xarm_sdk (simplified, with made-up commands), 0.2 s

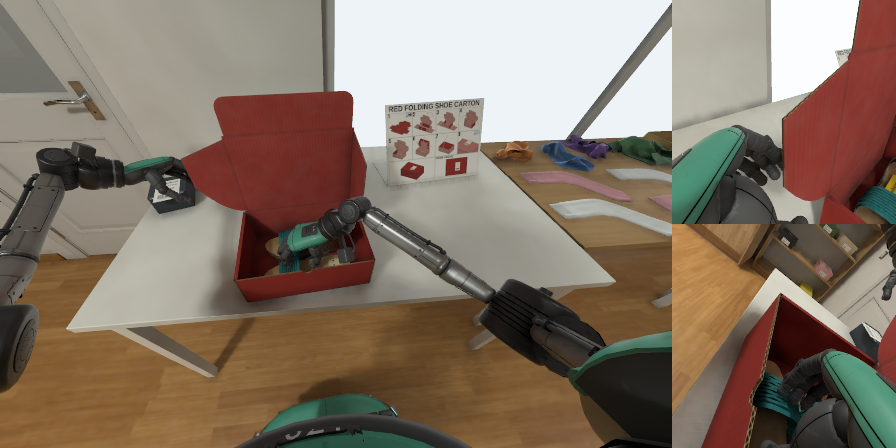R 453 20 851, 2 13 -99, 15 98 13, 46, tips 15 16 124, 20 77 125, 4 77 124, -13 78 122, -27 80 109. L 621 268 988, -13 -65 -75, -90 39 -19, 46, tips 15 -16 124, 21 -77 126, 4 -77 125, -13 -78 122, -28 -80 109. Base. Head -9 43. Camera 112 -13 1353, 68 -11 -73, -15 -99 1
right.set_servo_cartesian([453.5, 20.3, 851.1, 172.6, 0.1, 171.2])
right.set_gripper_position(406)
right.move_thumb(15.1, 16.1, 124.1)
right.move_index(20.5, 77.0, 124.9)
right.move_middle(4.1, 76.7, 124.4)
right.move_ring(-12.5, 78.0, 122.0)
right.move_little(-27.1, 80.0, 109.1)
left.set_servo_cartesian([621.1, 267.5, 988.2, -165.6, -39.7, -123.0])
left.set_gripper_position(408)
left.move_thumb(15.4, -16.2, 123.9)
left.move_index(21.2, -77.5, 125.6)
left.move_middle(4.2, -77.1, 125.2)
left.move_ring(-12.9, -78.2, 121.7)
left.move_little(-27.9, -80.1, 109.3)
base.move(0.0, 0.0, 0.0)
head.move(-8.8, 42.6)

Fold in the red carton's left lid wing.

right.set_servo_cartesian([452.4, 18.2, 843.4, 173.7, -0.4, 171.2])
right.set_gripper_position(416)
right.move_thumb(14.5, 16.0, 124.4)
right.move_middle(3.9, 78.8, 127.0)
right.move_little(-27.1, 79.9, 109.1)
left.set_servo_cartesian([608.9, 265.5, 986.8, -165.6, -39.7, -123.0])
left.set_gripper_position(413)
left.move_thumb(15.5, -16.1, 123.9)
left.move_middle(4.2, -77.2, 125.2)
left.move_ring(-12.9, -78.1, 121.6)
left.move_little(-27.9, -80.0, 109.3)
base.move(0.0, -0.1, 0.0)
